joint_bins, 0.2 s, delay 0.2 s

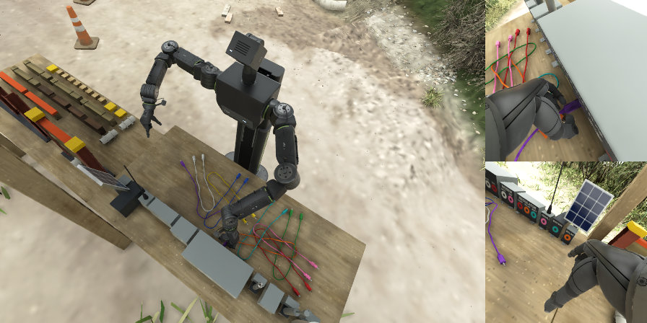R joints 100 104 -109 129 81 -45 26, 393 -349 171, -3 26 -97, 100 9 0, 61, tips 13 -11 103, 13 89 104, 5 37 63, -8 34 56, -18 32 50. L joints 87 39 -116 73 72 -62 144, 628 295 48, 32 -35 -88, 1 -93 37, 12, tips 15 -22 91, 14 -57 91, 5 -36 63, -8 -34 55, -18 -32 50. Torso joints 750. Base. Camera 838 416 1182, -48 -23 -85, -56 83 9

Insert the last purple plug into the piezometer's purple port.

131 128 125 127 128 128 128 191 128 128 128 128 128 128 128 128 128 128 128 128 128 128 128 136 132 122 158 118 124 130 50 128 128 128 128 128 128 128 128 128 128 128 128 128 128 128 128 128 128 128
